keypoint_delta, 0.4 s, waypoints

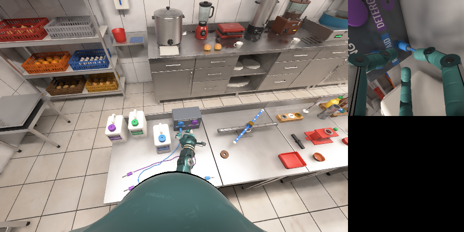R 64 757 425, -15 62 77, -62 55 -57, 32, tips 0 -25 152, 21 12 152, -21 12 152. Base. Camera 829, 0 79 61, 100 0 0

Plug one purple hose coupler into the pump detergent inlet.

R491484483538521482518494511t500500500i500500500m500500500 B500500500
